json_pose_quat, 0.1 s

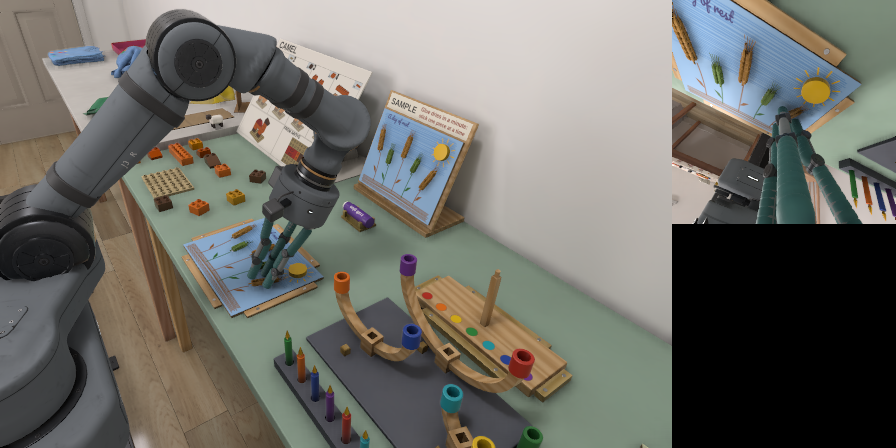R 423 130 764, -43 17 -89, 83 -31 -46, 20. Base. Camera 179 -456 1276, 47 69 -55, 83 -56 1
{"arm": {"position": [0.423, 0.130, 0.764], "rotation": [0.198, -0.800, -0.551, 0.134], "gripper": 0.020}, "base": [0.000, 0.000, 0.000]}

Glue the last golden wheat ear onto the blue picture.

{"arm": {"rotation": [0.197, -0.799, -0.552, 0.135], "gripper": 0.031}}
